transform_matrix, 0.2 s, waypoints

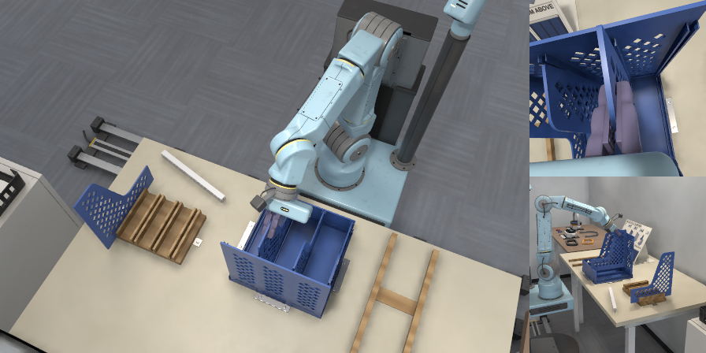R 513 -64 283, 71 0 -71, 0 -100 0, 3. Base. Camera 912 112 1252, -47 -21 -86, -40 92 -1
matrix: 0.706 0.000 0.708 0.513 0.001 -1.000 -0.001 -0.064 0.708 0.002 -0.706 0.283; gripper: 0.003
base: 0.000 0.000 0.000

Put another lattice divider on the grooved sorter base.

matrix: 0.708 0.000 0.707 0.512 0.001 -1.000 -0.001 -0.063 0.707 0.002 -0.708 0.261; gripper: 0.000
